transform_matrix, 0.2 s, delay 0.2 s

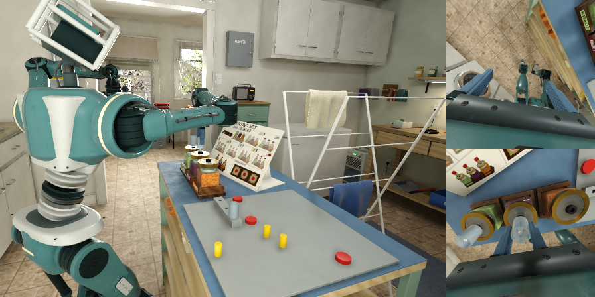R 518 -141 201, 0 0 -100, -64 -77 0, 33. L 352 221 288, 0 0 -100, 0 -100 0, 110. Base. Camera -436 -784 469, 85 46 -25, 49 -87 3
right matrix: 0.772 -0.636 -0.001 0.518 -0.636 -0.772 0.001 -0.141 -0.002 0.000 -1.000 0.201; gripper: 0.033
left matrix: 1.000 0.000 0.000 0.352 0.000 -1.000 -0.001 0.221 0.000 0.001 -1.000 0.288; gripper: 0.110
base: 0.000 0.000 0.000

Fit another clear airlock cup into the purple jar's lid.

right matrix: 0.771 -0.636 -0.001 0.517 -0.636 -0.771 0.001 -0.140 -0.002 -0.001 -1.000 0.190; gripper: 0.000
